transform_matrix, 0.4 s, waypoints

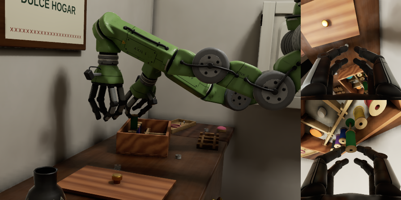R 665 -46 134, 45 -35 -82, 61 79 0, 24, tips 19 -19 146, 18 21 147, -18 15 145, -18 -13 145. L 639 247 169, 0 0 -100, 96 -29 0, 13, tips 18 14 146, 18 -15 146, -18 -15 146, -18 14 147. Base. Camera 213 1164 359, 30 -94 -14, -95 -31 5
right matrix: -0.647 0.614 0.453 0.665 0.502 0.790 -0.352 -0.046 -0.573 -0.001 -0.819 0.134; gripper: 0.024; thumb: 0.019 -0.019 0.146; index: 0.018 0.021 0.147; middle: -0.018 0.015 0.145; ring: -0.018 -0.013 0.145
left matrix: 0.294 0.956 0.000 0.639 0.956 -0.294 -0.004 0.247 -0.004 0.001 -1.000 0.169; gripper: 0.013; thumb: 0.018 0.014 0.146; index: 0.018 -0.015 0.146; middle: -0.018 -0.015 0.146; ring: -0.018 0.014 0.147
base: 0.000 0.000 0.000

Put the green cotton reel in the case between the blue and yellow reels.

right matrix: -0.647 0.614 0.452 0.665 0.503 0.789 -0.352 -0.046 -0.573 0.000 -0.820 0.121; gripper: 0.010; thumb: 0.019 -0.015 0.145; index: 0.018 0.015 0.145
left matrix: 0.294 0.956 0.000 0.639 0.956 -0.294 -0.003 0.247 -0.003 0.001 -1.000 0.169; gripper: 0.012
